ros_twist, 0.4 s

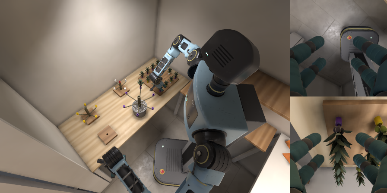R 231 -467 96, -27 -33 -91, 78 -63 0, 47, tips 19 -31 131, 19 31 131, -19 31 131, -19 -31 131. L 431 244 294, 0 0 -100, 0 -100 0, 39, tips 19 27 131, 19 -28 131, -19 -28 131, -19 28 131. Base. Camera 289 386 1201, 5 -55 -83, -99 -10 1

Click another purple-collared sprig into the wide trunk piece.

right_twist: {linear: {x: -0.019, y: -0.022, z: -0.093}, angular: {x: 0.00, y: 0.00, z: 0.00}}
right_gripper: {position: 0.047}
right_thumb: {thumb_x: 0.000, thumb_y: 0.000, thumb_z: 0.000}
right_index: {index_x: 0.000, index_y: 0.000, index_z: 0.000}
right_middle: {middle_x: 0.000, middle_y: 0.000, middle_z: 0.000}
right_ring: {ring_x: 0.000, ring_y: 0.000, ring_z: 0.000}
left_twist: {linear: {x: 0.000, y: 0.000, z: 0.000}, angular: {x: 0.00, y: 0.00, z: 0.00}}
left_gripper: {position: 0.039}
left_thumb: {thumb_x: 0.000, thumb_y: 0.000, thumb_z: 0.000}
left_index: {index_x: 0.000, index_y: 0.000, index_z: 0.000}
left_middle: {middle_x: 0.000, middle_y: 0.000, middle_z: 0.000}
left_ring: {ring_x: 0.000, ring_y: 0.000, ring_z: 0.000}
cmd_vel: {linear: {x: 0.000, y: 0.000}, angular: {z: 0.000}}
